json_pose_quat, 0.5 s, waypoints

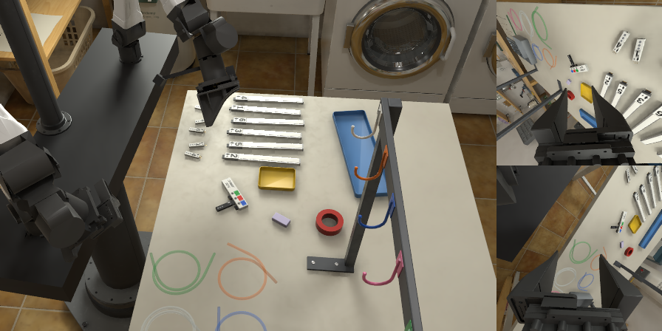R 224 -321 167, 34 31 -89, 71 54 46, 75. L 362 4 126, 37 -62 -70, -15 70 -70, 44. Camera 605 -838 961, -11 65 -75, 99 17 0
{"right": {"position": [0.224, -0.321, 0.167], "rotation": [0.089, 0.428, 0.872, 0.220], "gripper": 0.075}, "left": {"position": [0.362, 0.004, 0.126], "rotation": [0.147, -0.139, 0.911, -0.360], "gripper": 0.044}}

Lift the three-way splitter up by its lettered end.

{"right": {"position": [0.275, -0.248, 0.158], "rotation": [0.171, 0.035, 0.980, 0.093]}, "left": {"position": [0.399, -0.047, 0.079], "rotation": [0.274, 0.253, 0.896, -0.241]}}
